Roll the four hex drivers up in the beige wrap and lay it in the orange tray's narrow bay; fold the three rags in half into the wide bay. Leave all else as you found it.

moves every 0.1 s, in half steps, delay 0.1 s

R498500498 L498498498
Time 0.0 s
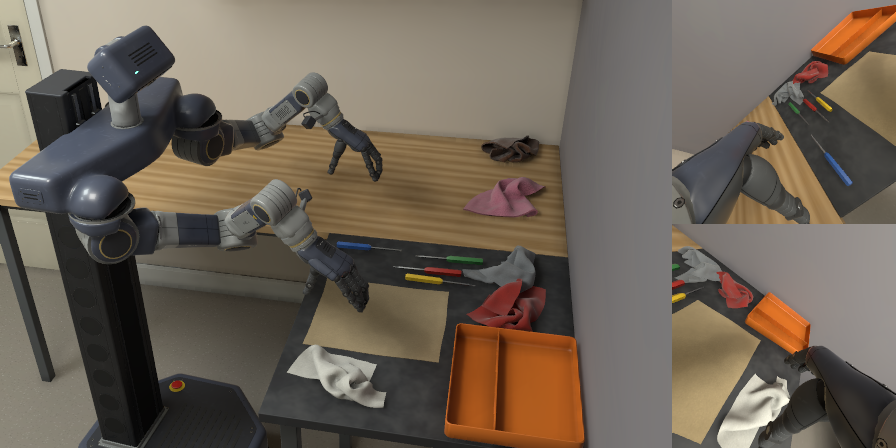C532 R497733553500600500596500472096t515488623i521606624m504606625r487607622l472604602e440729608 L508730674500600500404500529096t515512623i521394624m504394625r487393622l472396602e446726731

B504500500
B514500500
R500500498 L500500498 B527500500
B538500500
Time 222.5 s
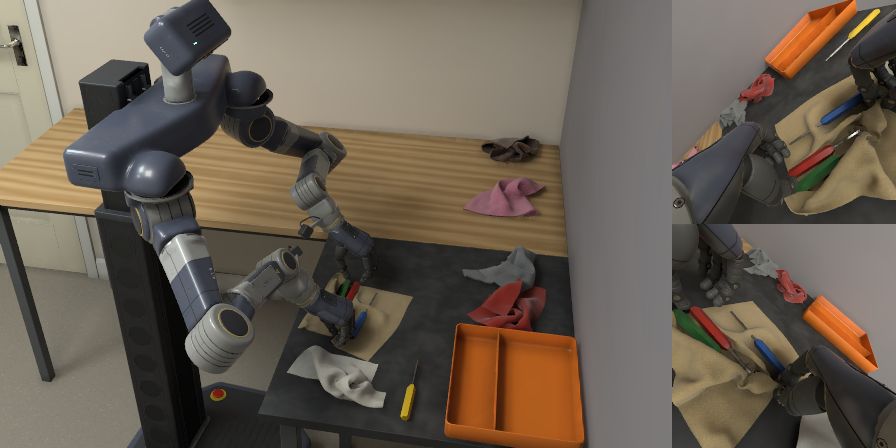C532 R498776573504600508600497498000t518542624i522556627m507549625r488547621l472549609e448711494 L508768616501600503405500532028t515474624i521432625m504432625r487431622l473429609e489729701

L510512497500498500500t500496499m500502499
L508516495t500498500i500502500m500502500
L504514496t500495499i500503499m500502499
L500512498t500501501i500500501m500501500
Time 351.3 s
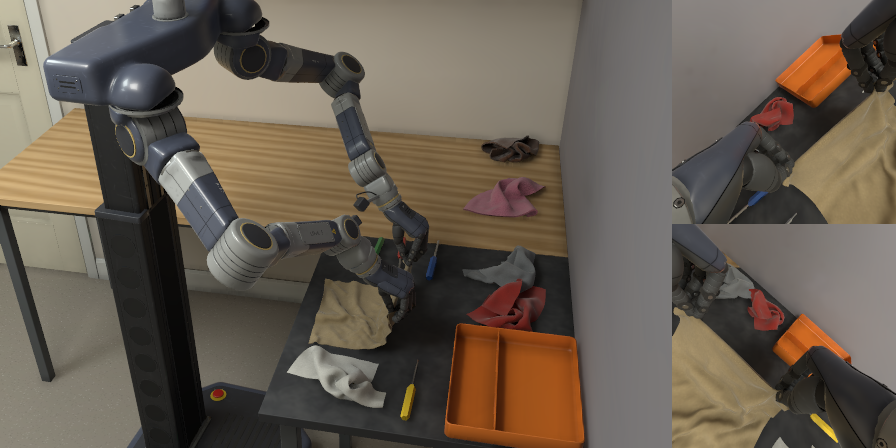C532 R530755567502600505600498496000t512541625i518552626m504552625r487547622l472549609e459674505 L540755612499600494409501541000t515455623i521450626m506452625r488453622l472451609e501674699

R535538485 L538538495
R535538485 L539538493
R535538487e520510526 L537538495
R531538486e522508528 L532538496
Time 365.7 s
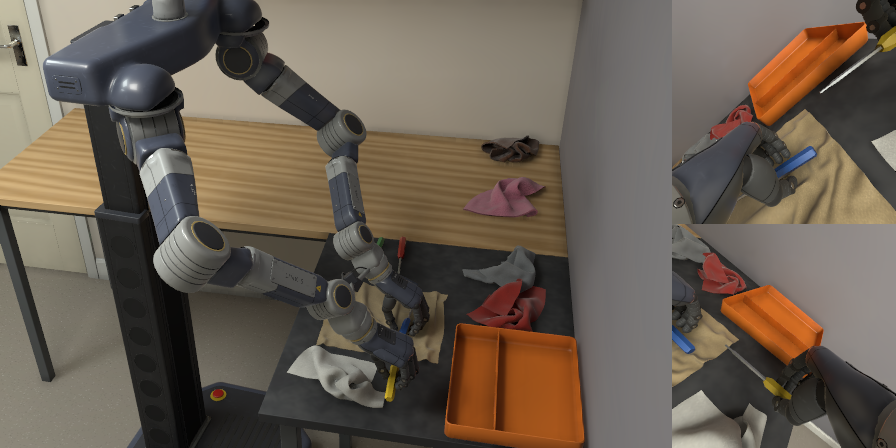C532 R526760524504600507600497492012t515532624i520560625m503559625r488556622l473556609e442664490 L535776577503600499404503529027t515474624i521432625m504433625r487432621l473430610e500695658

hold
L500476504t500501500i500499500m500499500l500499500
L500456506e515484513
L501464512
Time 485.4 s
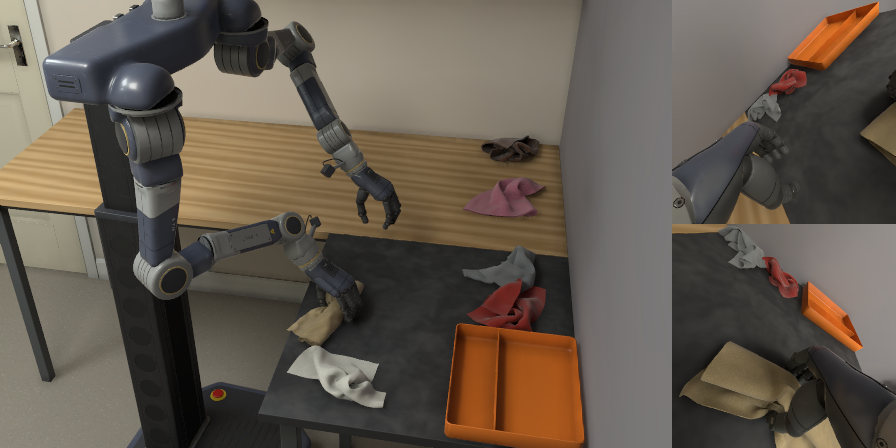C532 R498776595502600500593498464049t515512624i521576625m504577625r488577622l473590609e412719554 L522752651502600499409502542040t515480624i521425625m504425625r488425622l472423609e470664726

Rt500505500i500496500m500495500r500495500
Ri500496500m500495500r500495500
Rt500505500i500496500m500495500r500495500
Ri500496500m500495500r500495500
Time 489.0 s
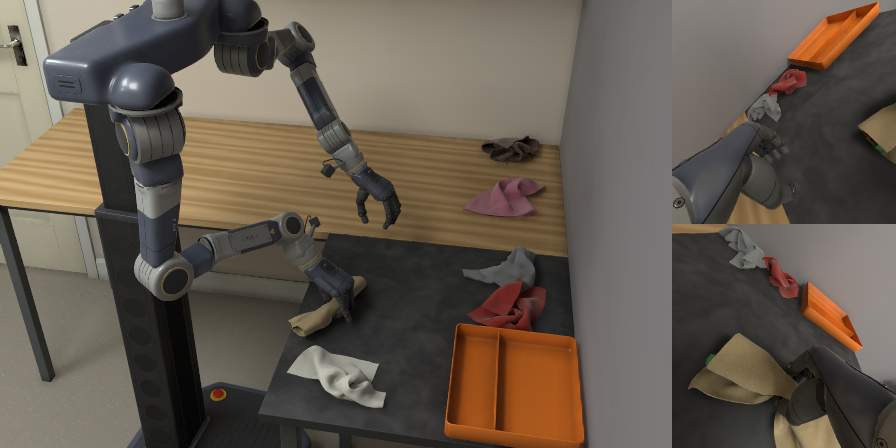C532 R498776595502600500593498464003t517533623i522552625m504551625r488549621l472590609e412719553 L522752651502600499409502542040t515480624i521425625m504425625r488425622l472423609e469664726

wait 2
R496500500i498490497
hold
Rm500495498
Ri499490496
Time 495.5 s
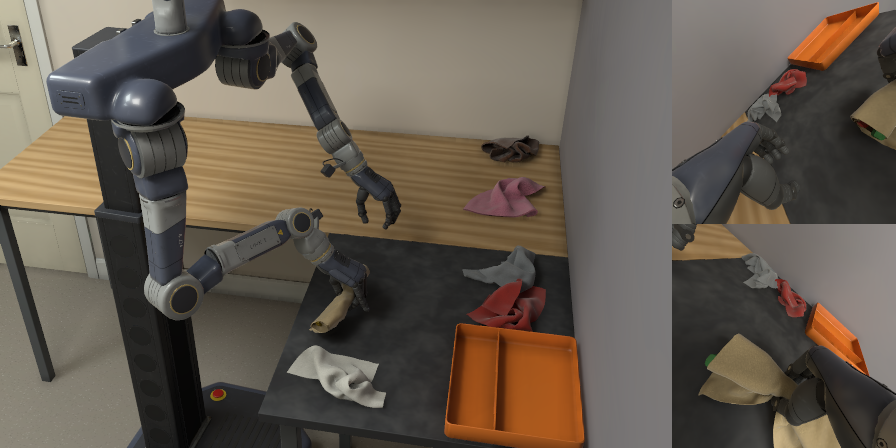C532 R505768593502600500599498484002t517533624i521551626m504549625r488548621l472590609e418725546 L522752651502600499409502542040t515480624i521425625m504425625r488425622l472423609e471664727

Re517538493 Le506500502
Re521538490 Le506498502
Re525536488 Le506498500
Re527536488 Le504496500
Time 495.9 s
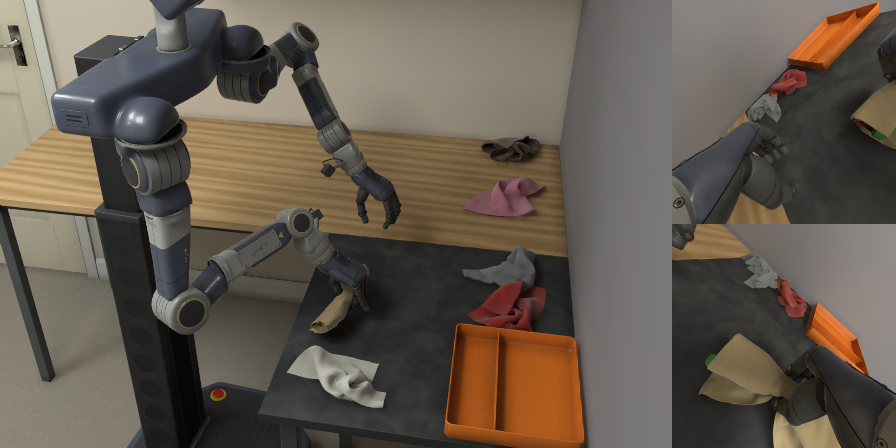C532 R505768593502600500599498484002t517533624i521551626m504549625r488548621l472590609e420733544 L522752651502600499409502542040t515480624i521425625m504425625r488425622l472423609e472665728

Re529536488 Le504496498
Re531534486 Le502494498
Re531532488 Le502494496
Re529528490 Le500494496
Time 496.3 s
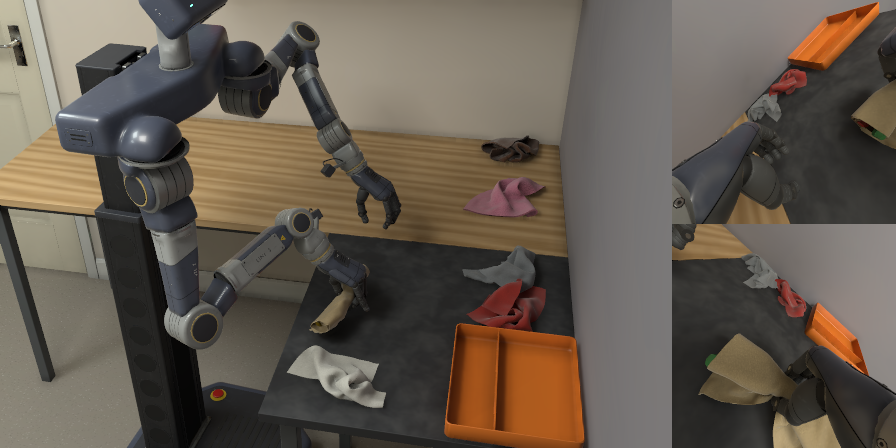C532 R505768593502600500599498484002t517533624i521551626m504549625r488548621l472590609e426741542 L522752651502600499409502542040t515480624i521425625m504425625r488425622l472423609e472664728

Re525524492 L498500500e500494496
R498500500e520518496 Le500494496
R498500500e516514495 Le500496496
Re512510497
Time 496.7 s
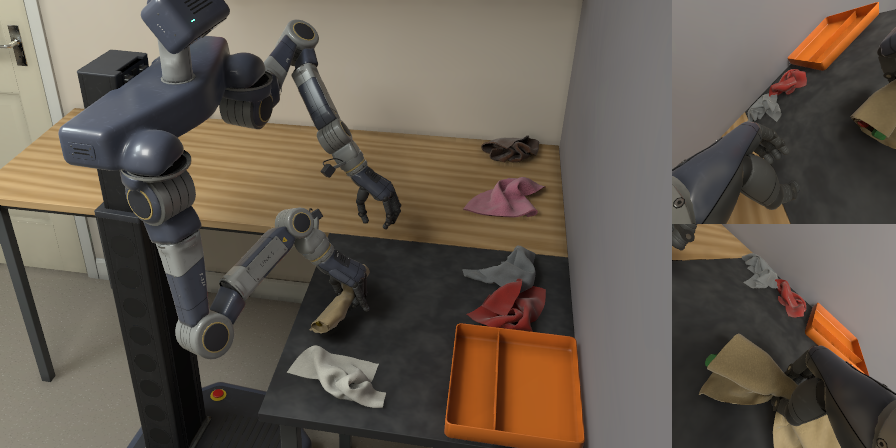C532 R505768593502600500599498484002t517533624i521551626m504549625r488548621l472590609e431747540 L522752651502600499409502542040t515480624i521425625m504425625r488425622l472423609e472663727

hold
hold
hold
hold
hold
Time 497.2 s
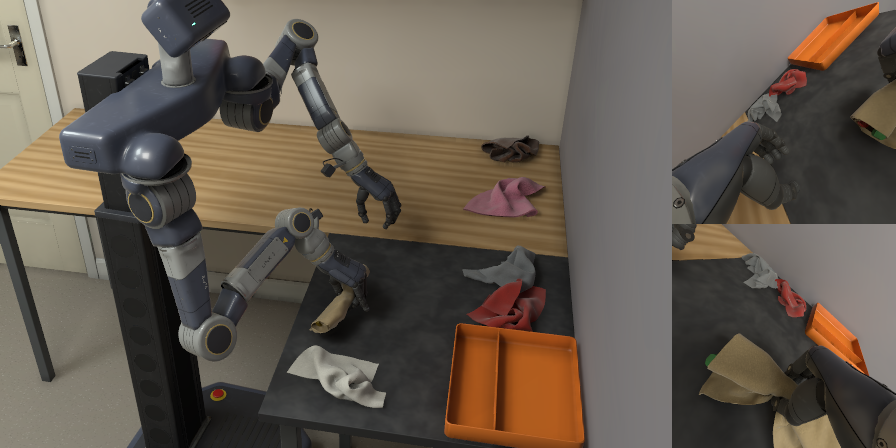C532 R505768593502600500599498484002t517533624i521551626m504549625r488548621l472590609e433748540 L522752651502600499409502542040t515480624i521425625m504425625r488425622l472423609e472662727

R511494489
R524490478500498500500
R528488474500496500500
R526486474
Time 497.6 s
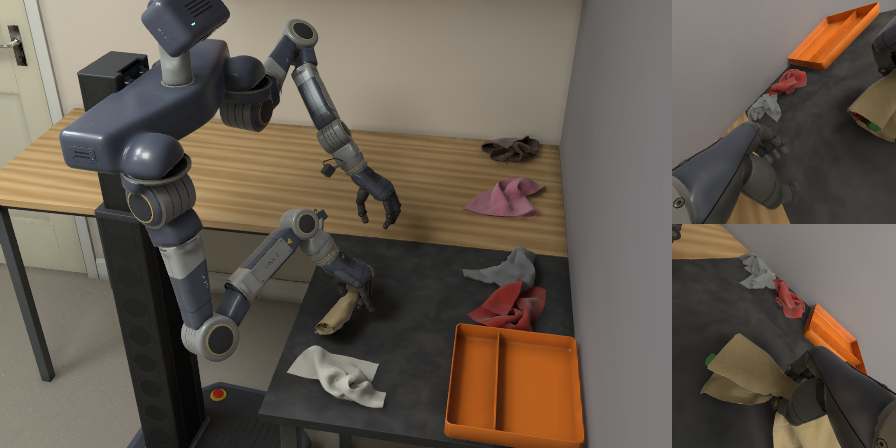C532 R509767590502600500599498485002t517533624i521551626m504549625r488548621l472590609e434747539 L522752651502600499409502542040t515480624i521425625m504425625r488425622l472423609e472662727

R526486472500496498500
R526488472
R526490470500498500500
R526490470500496500500
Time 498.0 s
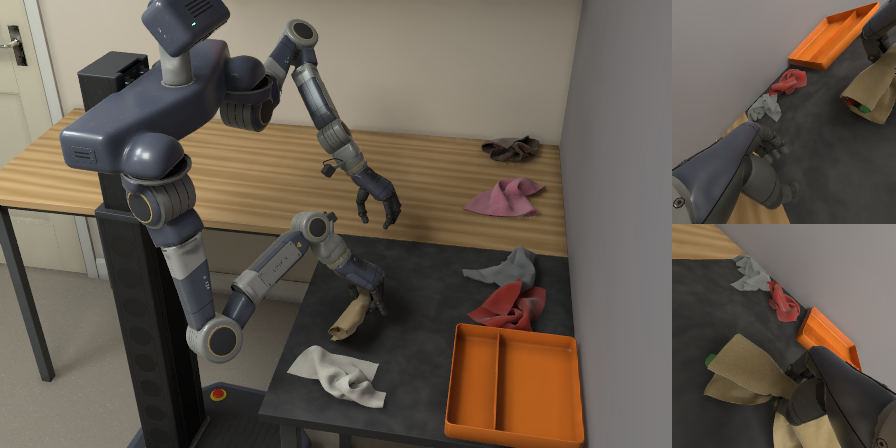C532 R515764584503600500599497487002t517533624i521551626m504549625r488548621l472590609e437746536 L522752651502600499409502542040t515480624i521425625m504425625r488425622l472423609e472662727

R527490468
R525490468500498498500e514490479
R525490466500496498500
R523492462
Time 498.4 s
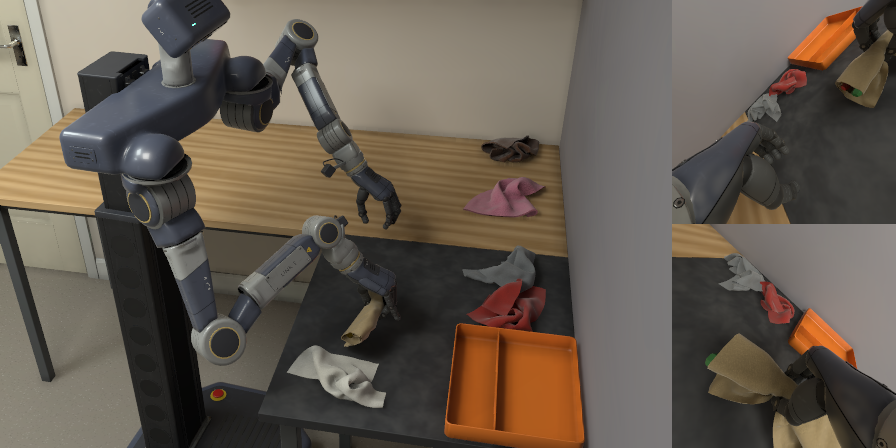C532 R521762577503600500599497490002t517533624i521551626m504549625r488548621l472590609e439744532 L522752651502600499409502541040t515480624i521425625m504425625r488425622l472423609e472662727

R523492456500498500500
R522492454
R520490451500498500500
R520492451500496500500
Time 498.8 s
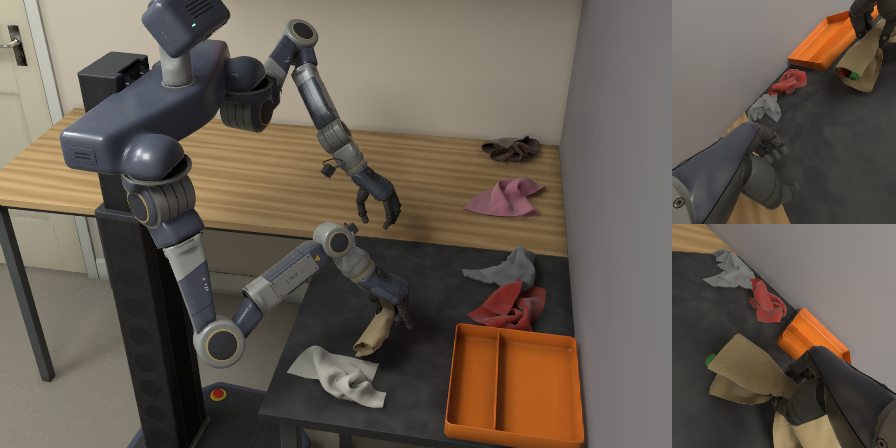C532 R526761569503600500600497491002t517533624i521551626m504549625r488548621l472590609e440742528 L522752651502600499409502542040t515480624i521425625m504425625r488425622l472423609e472662727

R520492449500496500500
R520492449
R522492452500498500500
R522494454
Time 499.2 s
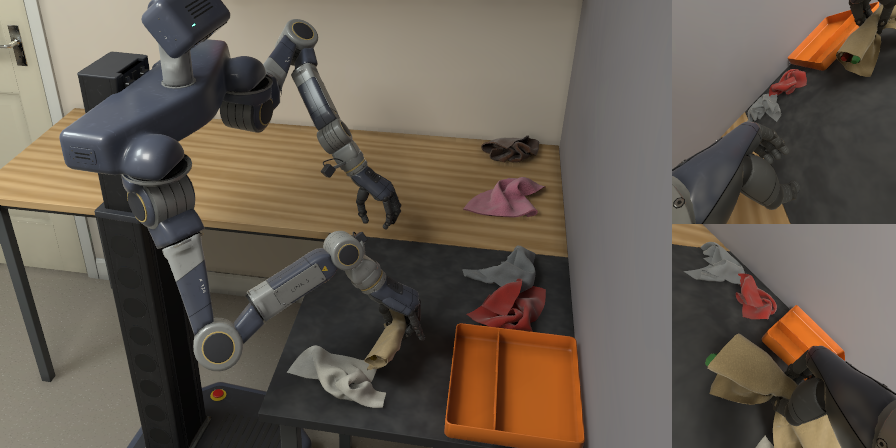C532 R532760557502600500600498494002t517533624i521551626m504549625r488548621l472590609e440740524 L522752651502600499409502542040t515480624i521425625m504425625r488425622l472423609e472662727

R523494456500498498500e508482477
R525494462500496498500
R527496466
R530498472500498500500
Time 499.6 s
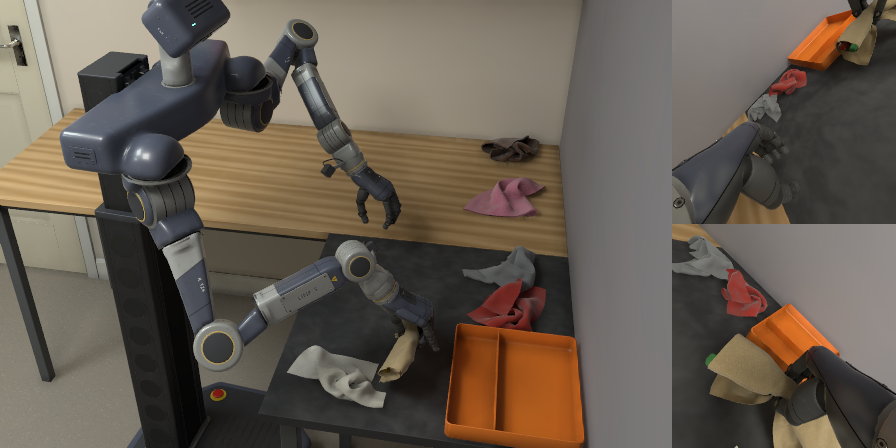C532 R538759548503600500600497496002t517533624i521551626m504549625r488548621l472590609e442737520 L522752651502600499409502542040t515480624i521425625m504425625r488425622l472423609e472662727

R532498478
R534498480
R535498483500498498500
R535498483
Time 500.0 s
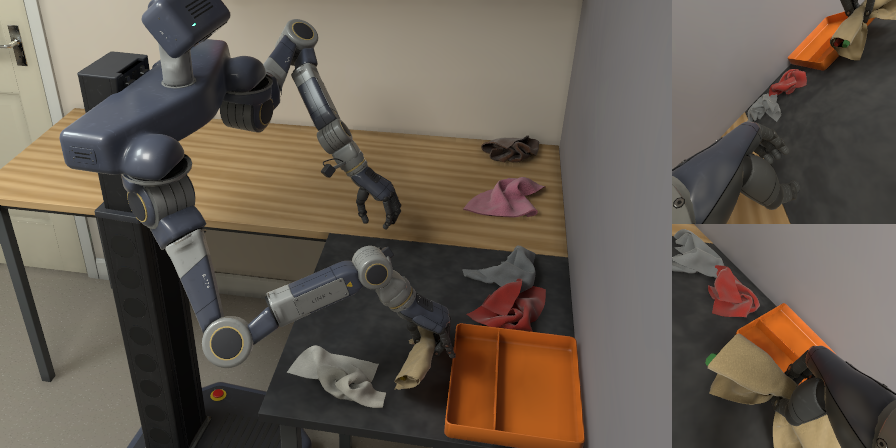C532 R546759543502600500600498497002t517533624i521551626m504549625r488548621l472590609e447733518 L522752651502600499409502542040t515480624i521425625m504425625r488425622l472423609e472662727

R535498485500498500500
R535498483
R537498485
R537500485500498498500
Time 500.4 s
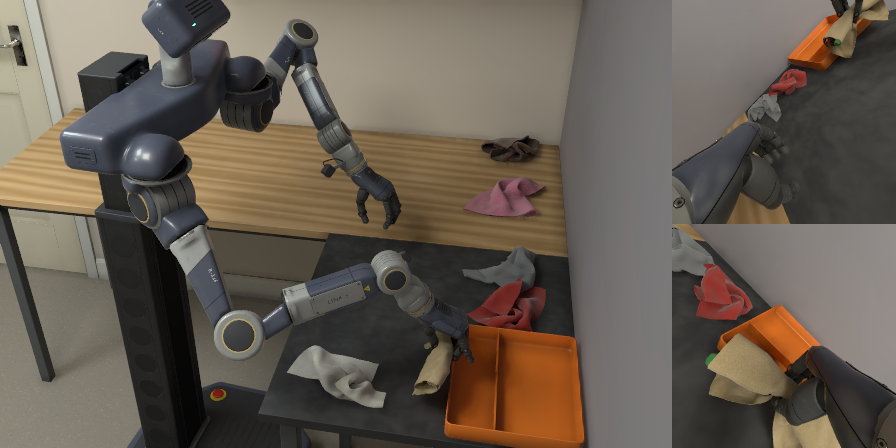C532 R553759540502600500600498498002t517533624i521551626m504549625r488548621l472590609e453729517 L522752651502600499409502542040t515480624i521425625m504425625r488425622l472423609e472662727

R535500487
R533502486
R533504488
R533508488
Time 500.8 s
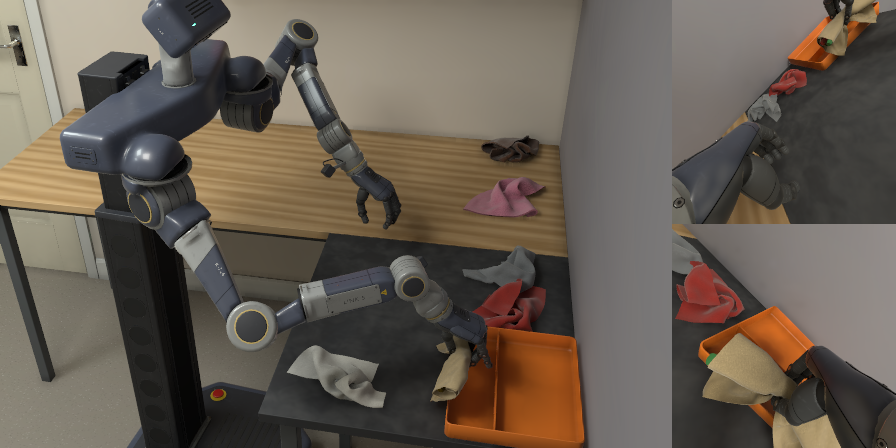C532 R563760537503600500600497499002t517533624i521551626m504549625r488548621l472590609e459724518 L522752651502600499409502542040t515480624i521425625m504425625r488425622l472423609e472662727

R533514490
R529518490
R516510495
hold
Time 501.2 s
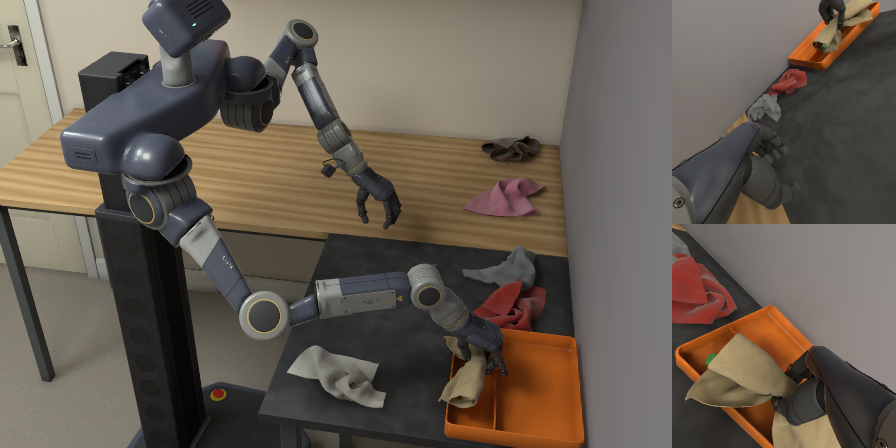C532 R569763535503600500600497499002t517533624i521551626m504549625r488548621l472590609e465721521 L522752651502600499409502542040t515480624i521425625m504425625r488425622l472423609e472662727

R498496498
R496498498
hold
hold
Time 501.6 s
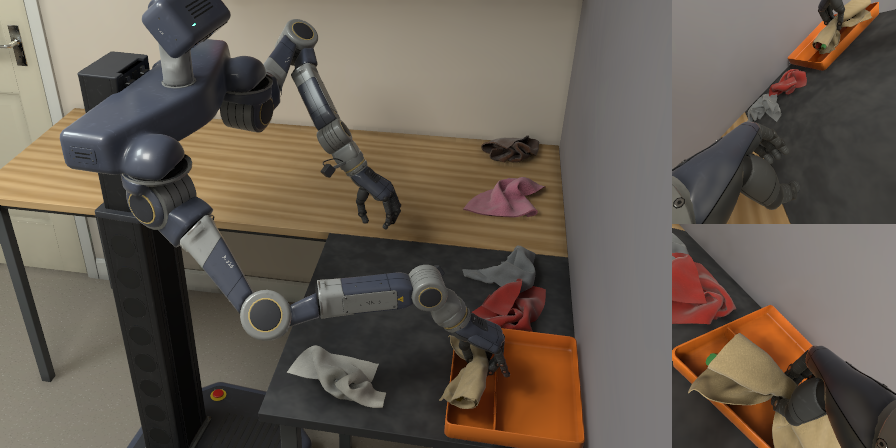C532 R570764534503600500600497499002t517533624i521551626m504549625r488548621l472590609e465721521 L522752651502600499409502542040t515480624i521425625m504425625r488425622l472423609e472662727

hold
R496498502e504494496
hold
R498496500
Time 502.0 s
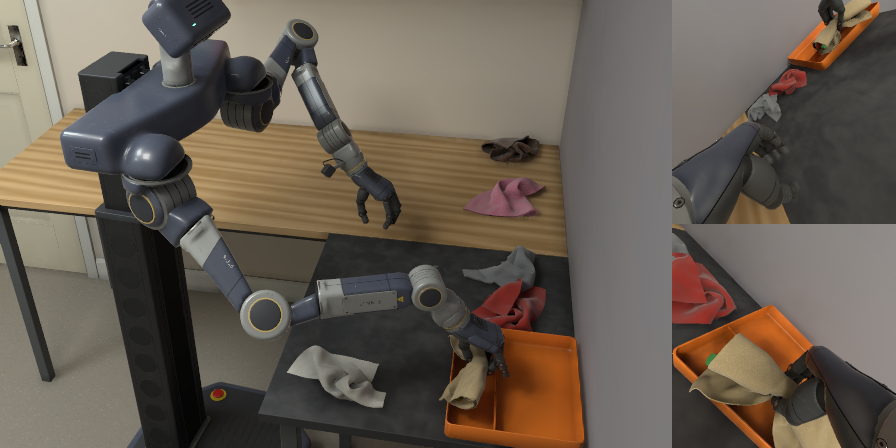C532 R570764535503600500600497499002t517533624i521551626m504549625r488548621l472590609e465720521 L522752651502600499409502542040t515480624i521425625m504425625r488425622l472423609e472662727

hold
hold
hold
R500502498
R504508498
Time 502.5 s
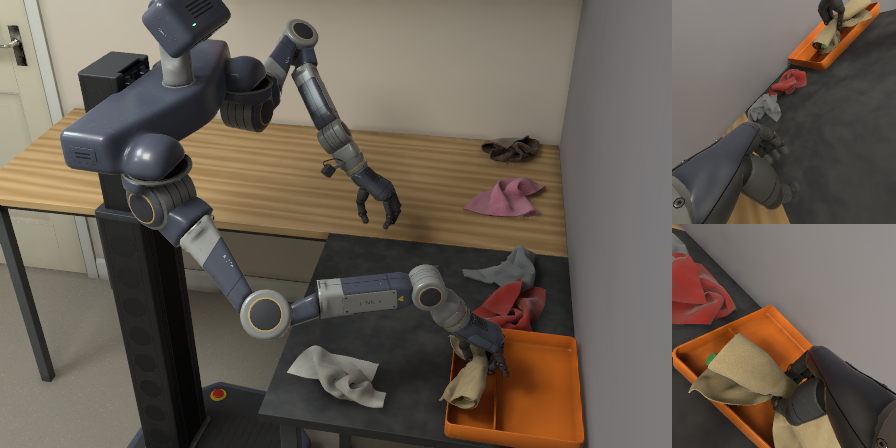C532 R570764535503600500600497499002t517533624i521551626m504549625r488548621l472590609e465720521 L522752651502600499409502542040t515480624i521425625m504425625r488425622l472423609e472662727

R506510498
R504510498
R502510498
R500510500
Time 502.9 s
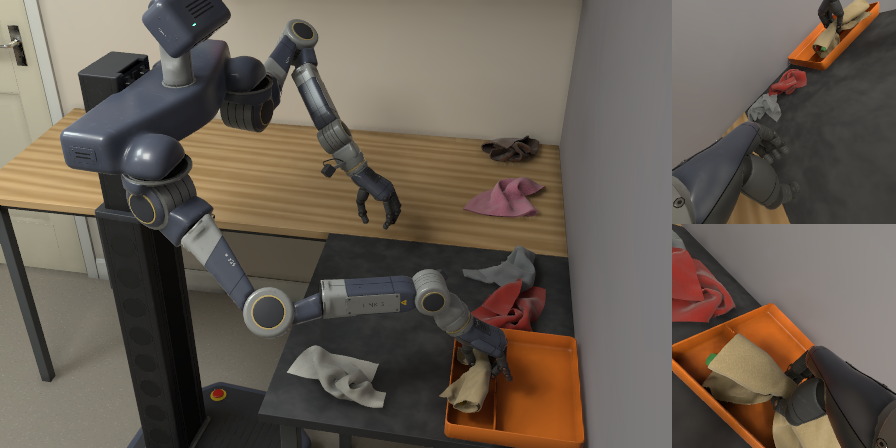C532 R572767534503600500600497499002t517533624i521551626m504549625r488548621l472590609e466720522 L522752651502600499409502542040t515480624i521425625m504425625r488425622l472423609e472662727

R498510500
R496508500
R496508500
R496508500
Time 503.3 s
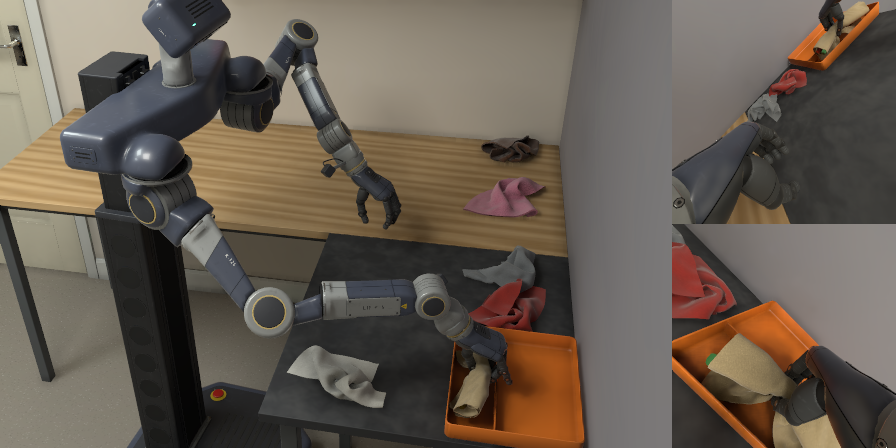C532 R572769534503600500600497499002t517533624i521551626m504549625r488548621l472590609e466720523 L522752651502600499409502542040t515480624i521425625m504425625r488425622l472423609e472662727

R496508500
R496508500
R494508500
R494508500
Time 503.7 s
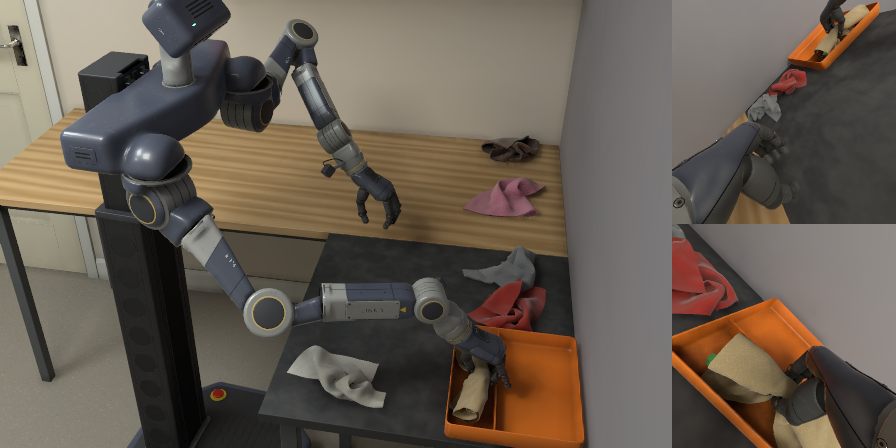C532 R571772534503600500600497499002t517533624i521551626m504549625r488548621l472590609e466721523 L522752651502600499409502542040t515480624i521425625m504425625r488425622l472423609e472662727

R496508500
R496510500
hold
R496500500500500502500
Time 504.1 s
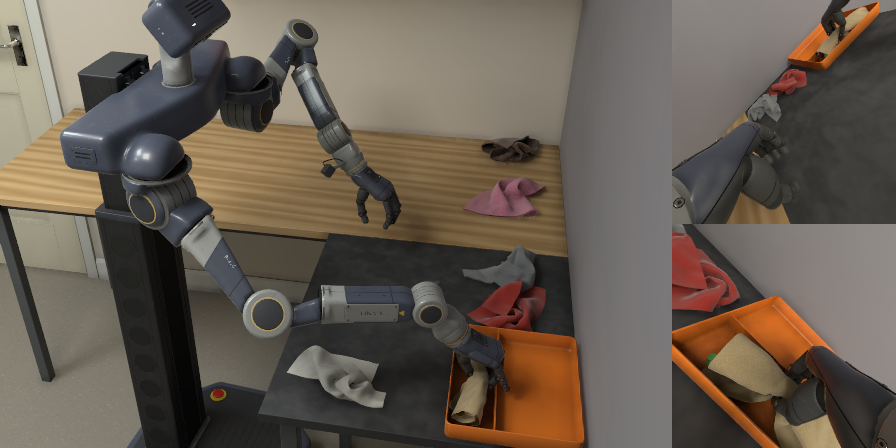C532 R571774535503600500600497499002t517533624i521551626m504549625r488548621l472590609e466722523 L522752651502600499409502542040t515480624i521425625m504425625r488425622l472423609e472662727

hold
hold
hold
R496500500l500499500
R494500500500502500500t499509498i500497499m500503500r499505500
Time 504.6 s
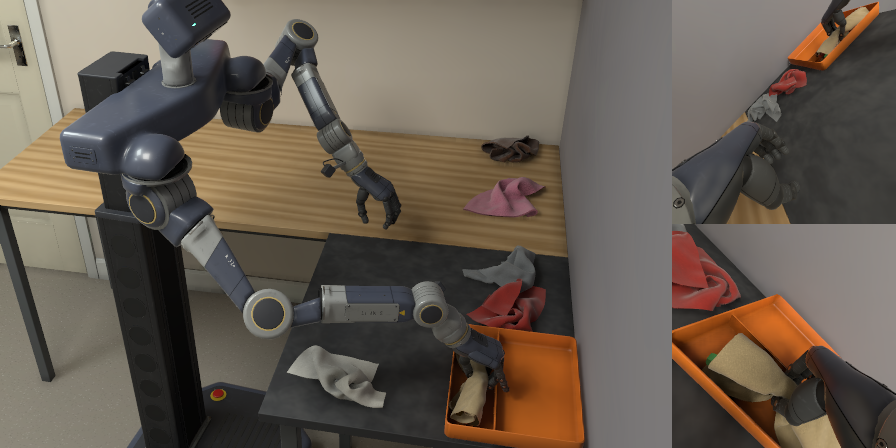C532 R571774534502600500600498499002t517533624i521551626m504549625r488548621l472590609e466722524 L522752651502600499409502542040t515480624i521425625m504425625r488425622l472423609e472662727

R492500499t498497500i501511500m500515501r499518502l500491501
R492500501500502500500t498488501i500520500m500518501r500521501l500490501
R492500501500504500500t498486501i500519500m500520501r500518500
R492500501t499489500i500514499m500518500r500513500l500492500
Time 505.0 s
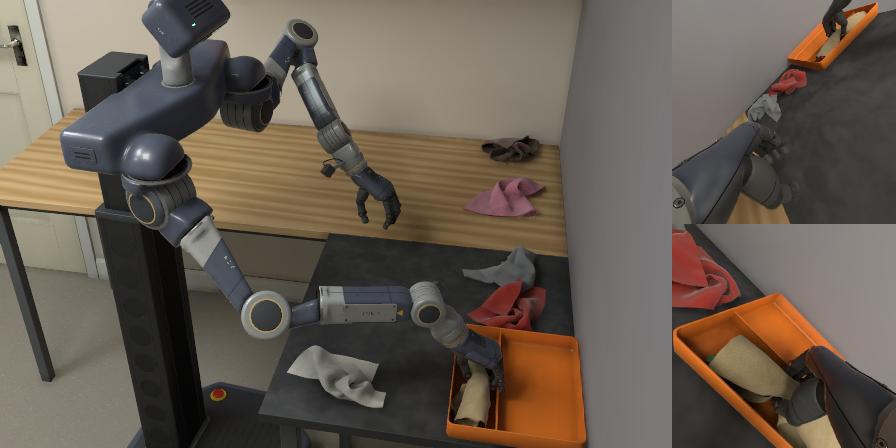C532 R570774535502600499600498498010t516532624i521557626m504556625r487559622l472585610e465723523 L522752651502600499409502542040t515480624i521425625m504425625r488425622l472423609e472662727

R492504499500502500500t500496500i500505500m500517500r500512500l501490501
R496506500502504500500i500501500m500515500r500510500l500491500
R494506500m500515501r500510500l501489500
R492506499m500516503r500510500l500487500
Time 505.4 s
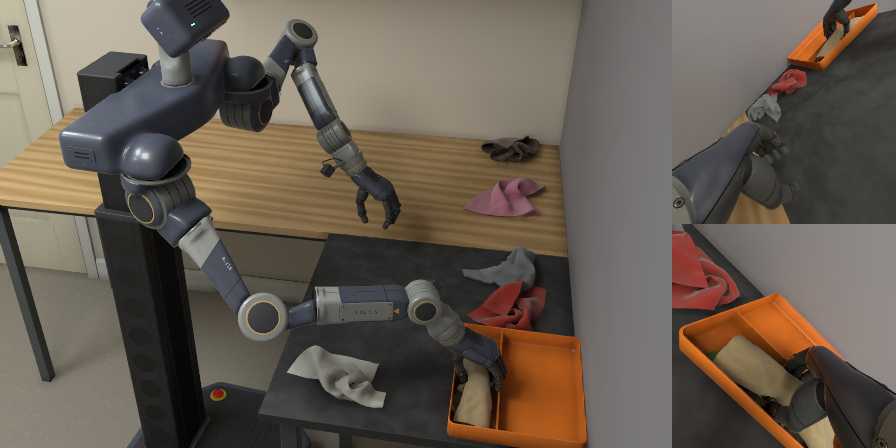C532 R569774535503600499600497496033t515522624i521574625m504567623r488569621l472585609e464724523 L522752651502600499409502542040t515480624i521425625m504425625r488425622l472423609e472662727

R492506499500504502500t501495501m500517503r500510501l500486500
R492508501t501493501r500510501l500484500
R492508501t501492501m499517503l500481500
Rm499518504r499510501l501479500
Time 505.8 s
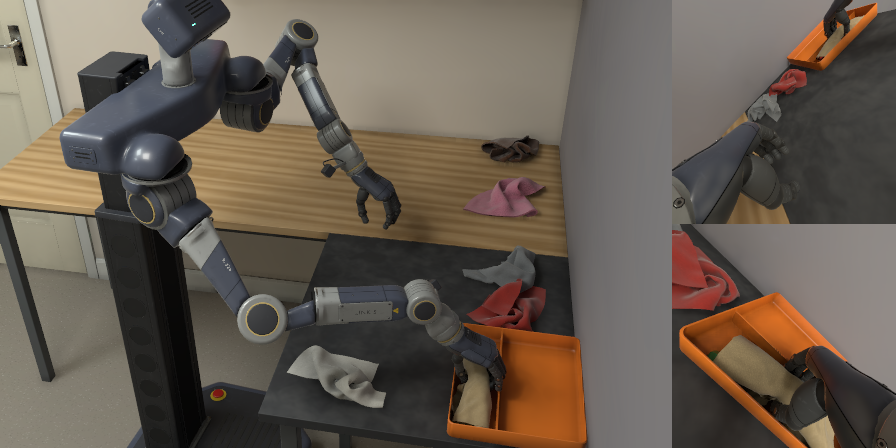C532 R568774535503600499600497495032t514525624i521573626m505570623r488572621l471587608e463724523 L522752651502600499409502542040t515480624i521425625m504425625r488425622l472423609e472662727

Rt502491500l501477500
Rt502489501m499518503r499509501l501483500
Rt502486501m499515501r499506501l500504501
Rt503484501r499505501l500510501
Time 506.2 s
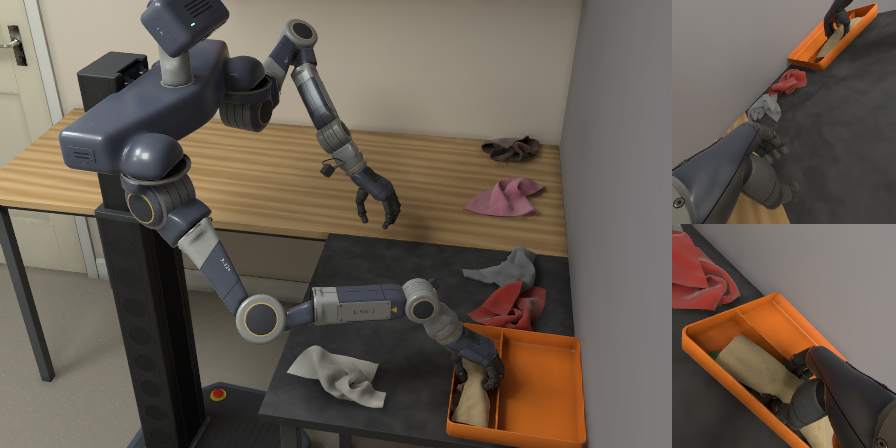C532 R567773535503600499600497494031t514528624i521573626m504574626r488577621l472565608e463724523 L522752651502600499409502542040t515480624i521425625m504425625r488425622l472423609e472662727

Rt503483501r499504501l500509501
Rt504481501
R496502498t504480501r499503501l500502500
R496490498t505479501
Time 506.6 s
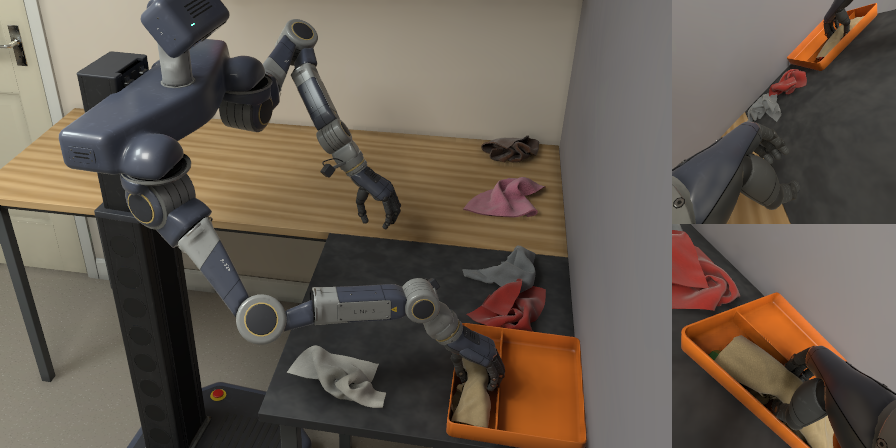C532 R568773535503600499600497494031t514527624i521573626m504574626r488577622l472575609e463725523 L522752651502600499409502542040t515480624i521425625m504425625r488425622l472423609e472662727

R496478498t505478500m499514501r499502501
R496472500t504478500r500499500
R494476500m499506500r501496499
R496476500t498506500i500497500m500498499r501492499l500496500
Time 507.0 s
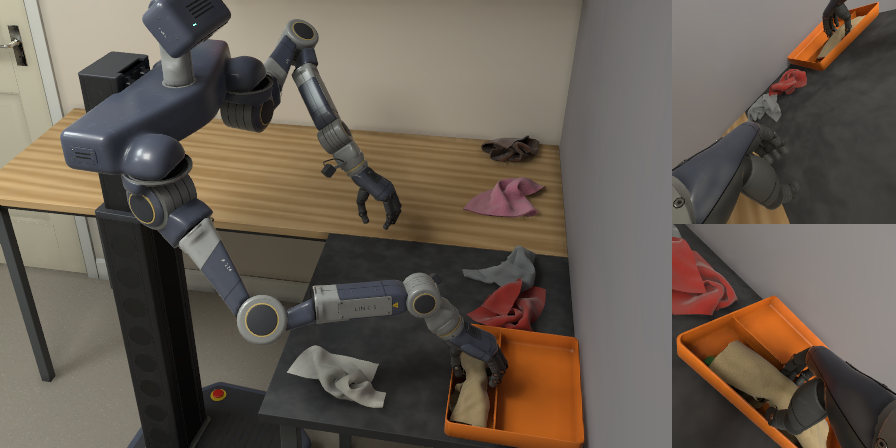C532 R568770535503600499600497494050t518513624i521573626m504582626r487578623l472576609e463724522 L522752651502600499409502542040t515480624i521425625m504425625r488425622l472423609e472662727

R496476500t498520498i500494499m501492498e503490492
R496478500t499527496i500491498m501490498e503490490
R494480500t500519497
R494480502t499494502i500506501m500500501r500503500l500503500
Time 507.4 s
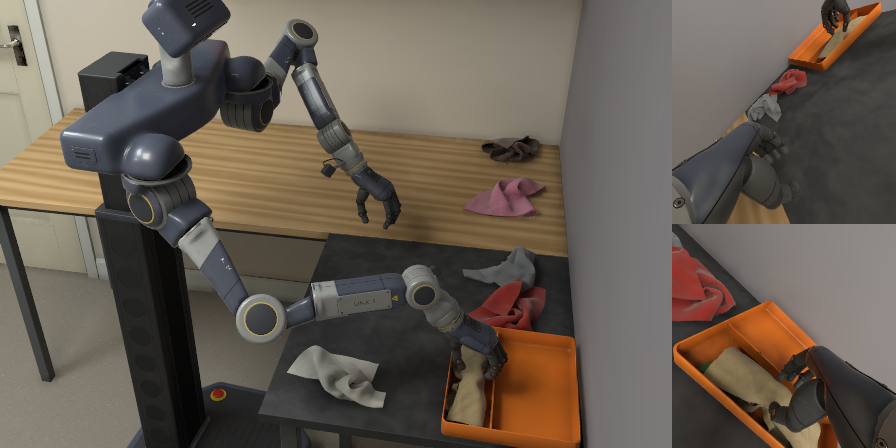C532 R567765535503600499600497494030t516527623i521567625m504577625r488571622l473573609e463722520 L522752651502600499409502541040t515480624i521425625m504425625r488425622l472423609e472662727

R494486500t498487503m500498501
Rl500503500
R498498500m500498500
Rt500499500
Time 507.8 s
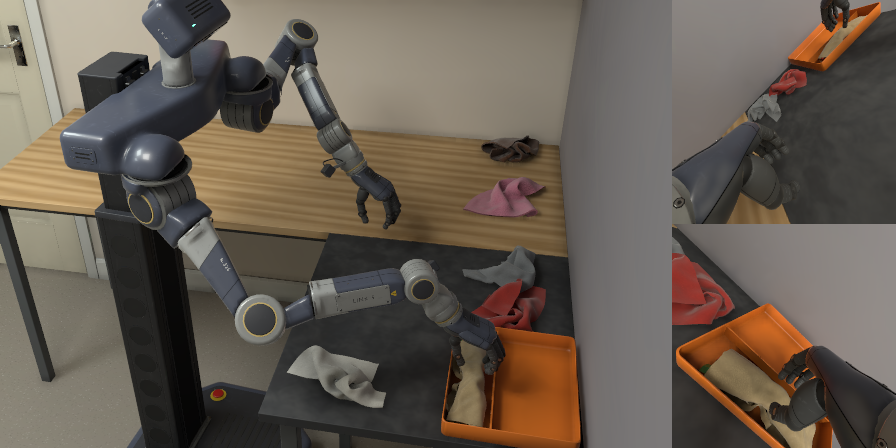C532 R566762535503600499600497494036t515523624i521572625m504575625r488573622l473575609e463722520 L522752651502600499409502542040t515480624i521425625m504425625r488425622l472423609e472662727

hold
Rt506503500i500506500m500501500
Rt532518497i501519500m500512502r499506501l499501500
Rt549539484i503549489m500544500r498527500l497510499
Rt544556467i505557477m500563488r497547493l492526493
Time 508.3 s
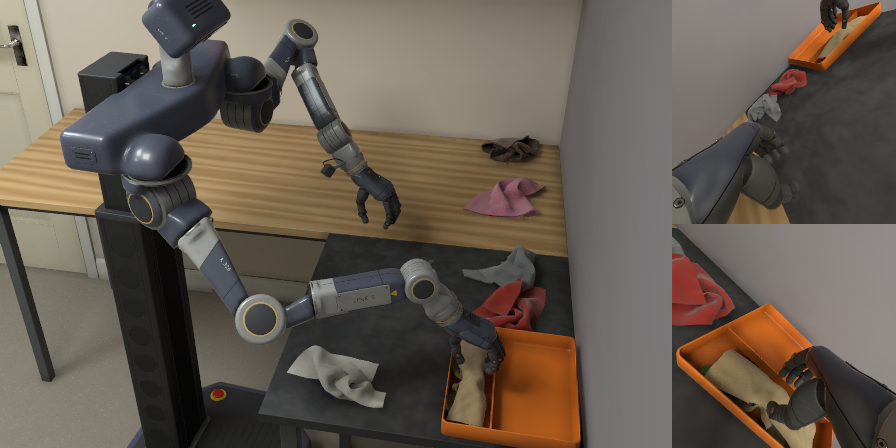C532 R566762535502600499600498494039t526525625i521581626m504577626r488575622l472576609e463722520 L522752651502600499409502542040t515480624i521425625m504425625r488425622l472423609e472662727

Rt514562456i504541478m500560475r496556479l490535485
Rt492547464i502518486r497541477l492531481
Rt487523482i501507493m500510492r499512492l497515490
Rt491507496i501503497m500497503r500502498l499507494
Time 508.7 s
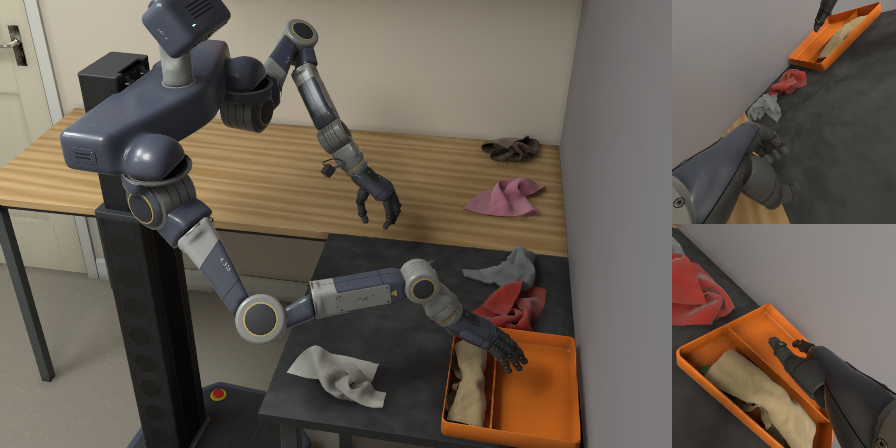C532 R566762535502600499600498494033t567595579i526638603m504648607r483637605l462612595e463722520 L522752651502600499409502542040t515480624i521425625m504425625r488425622l472423609e472662727

Rt497495507i502494506m500470518r501487510l500499501
Rt492488514i502481515m501416510r503447516l503473513
Rt484482517i502476517m501399467r506407490l512432504
Rt478484512m501430443r506418449l515425471
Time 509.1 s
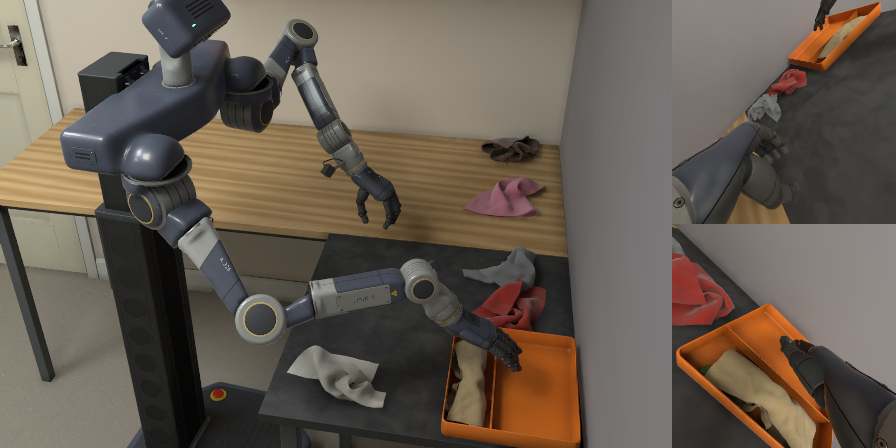C532 R566762535502600499600497494018t557599580i528636605m504628620r484630611l462616592e463722520 L522752651502600499409502542040t515480624i521425625m504425625r488425622l472423609e472662727

Rt482489505i501490505r504459440l509452454
Rt492494501i500493503l506488463
Rt498498500m500500493l503500487
Rt500498500m500501495r500501497l501501495
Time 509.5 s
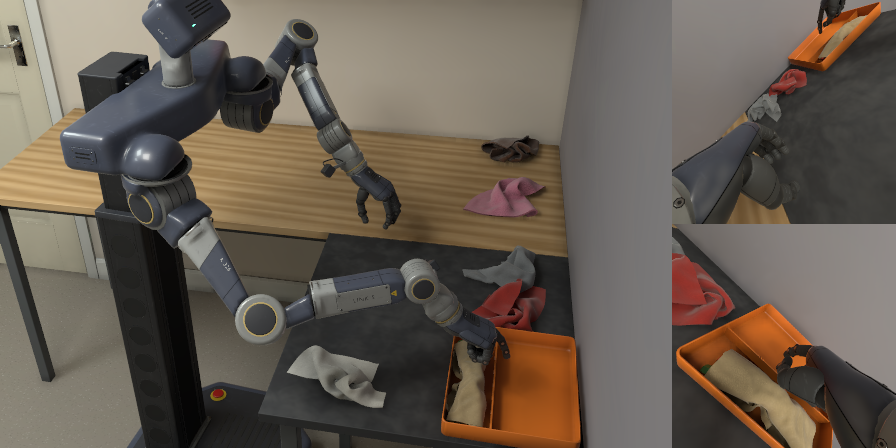C532 R566762535502600499600497494000t533580594i529613620m505539569r490537562l477536560e463722520 L522752651502600499409502542040t515480624i521425625m504425625r488425622l472423609e472662727

R489492515501500508500l501501497
R475482538500496520500m500501498l500500498
R468478554500494526500t499499500l500500499
R470482556502494526500
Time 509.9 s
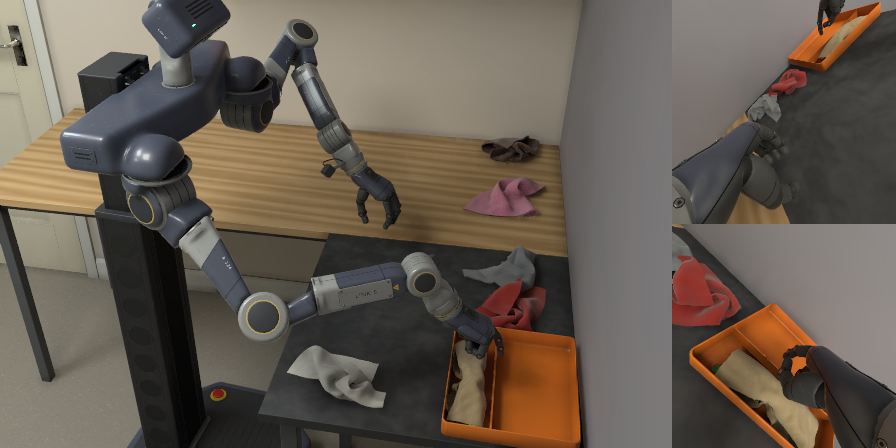C532 R565761538498600500600502494000t533579594i529610621m505540564r490538559l478537555e465720521 L522752651502600499409502542040t515480624i521425625m504425625r488425622l472423609e472662727

R472488554502496526500
R476490552502496526500
R478494552502496524500
R480498553500498522500
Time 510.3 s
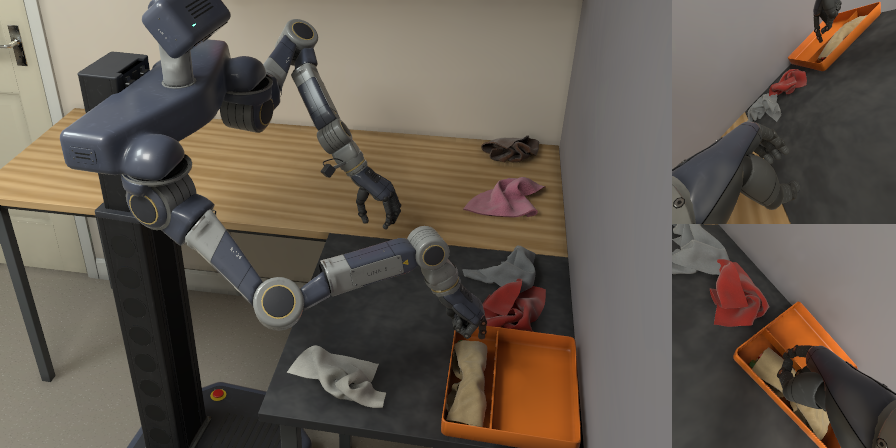C532 R557758552476597500597524499000t532578594i529610621m505540564r490538559l478537555e472716525 L522752651502600499409502542040t515480624i521425625m504425625r488425622l472423609e472662727

R484506551500500520500
R488516547500500520500
R491514533501500514500
R495506516
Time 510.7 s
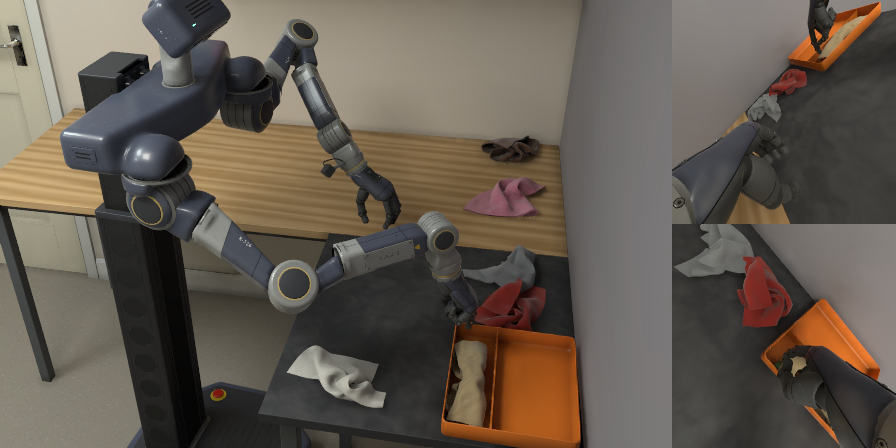C532 R553759563460592500592540500000t532578594i529610621m505540564r490538559l478537555e478712533 L522752651502600499409502542040t515480624i521425625m504425625r488425622l472423609e472662727

R496500502500500500500
hold
hold
hold
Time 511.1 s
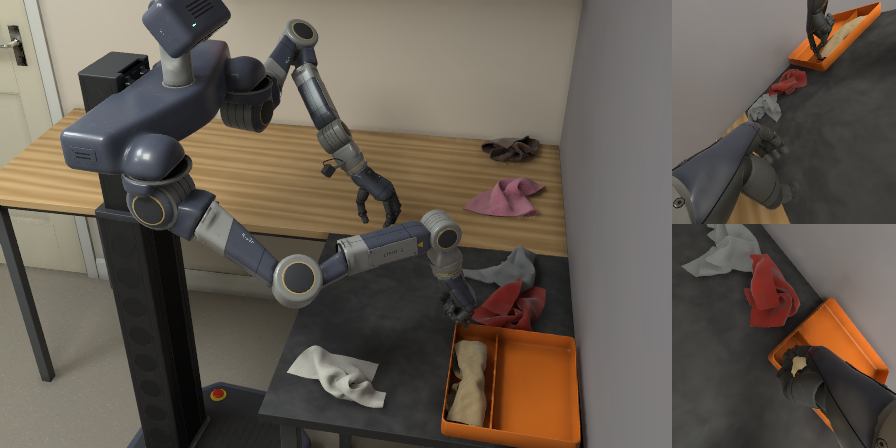C532 R553760565458591500591542500000t532578594i529610621m505540564r490538559l478537555e479712535 L522752651502600499409502542040t515480624i521425625m504425625r488425622l472423609e472662727

R498508498
R496514498
R496516500
R496516500
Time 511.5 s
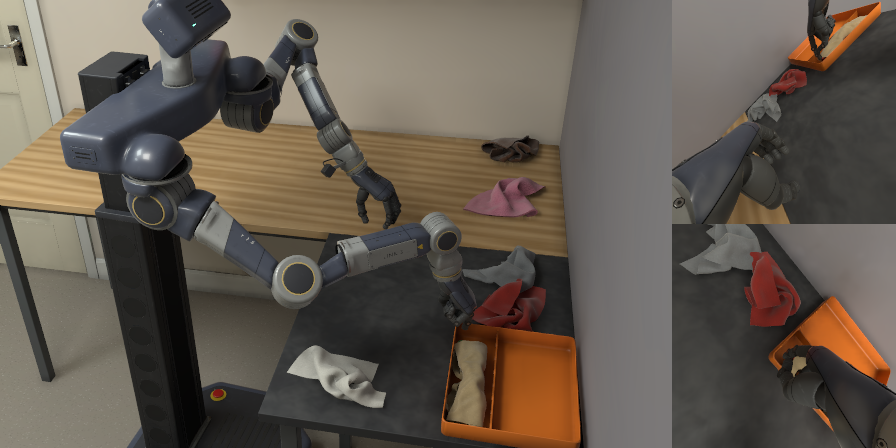C532 R553762565458591500591542500000t532578594i529610621m505540564r490538559l478537555e478712535 L522752651502600499409502542040t515480624i521425625m504425625r488425622l472423609e472662727

R496514500
R498512498e500496498
R498512498
R498510498
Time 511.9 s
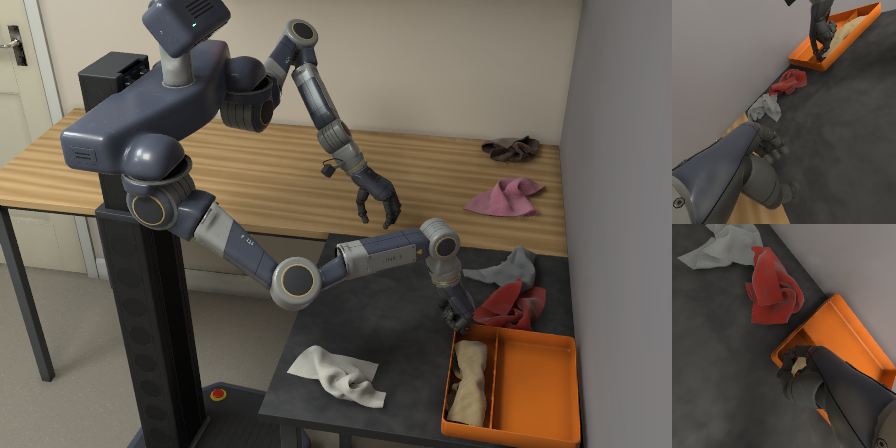C532 R553765565458591500591542500000t532578594i529610621m505540564r490538559l478537555e478713535 L522752651502600499409502542040t515480624i521425625m504425625r488425622l472423609e472662727

R496510496
R495508492
R495504488
R495500488
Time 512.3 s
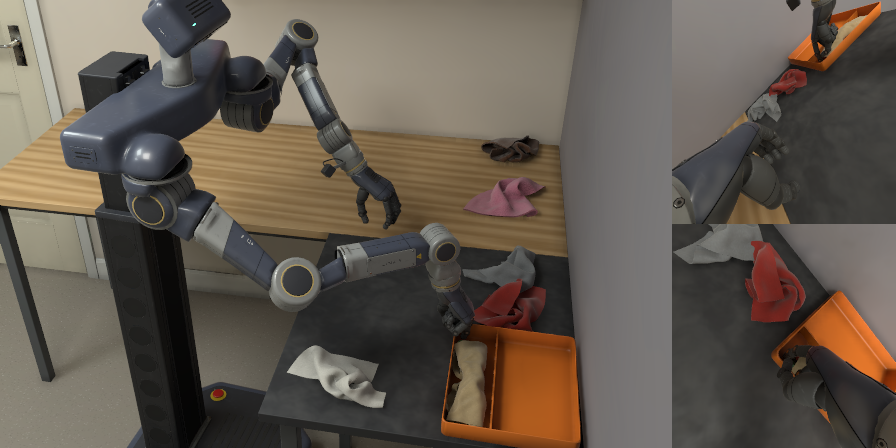C532 R552768564458591500591542500000t532578594i529610621m505540564r490538559l478537555e477714535 L522752651502600499409502542040t515480624i521425625m504425625r488425622l472423609e472662727

R495500486
R495500484
R496498480
R496498480
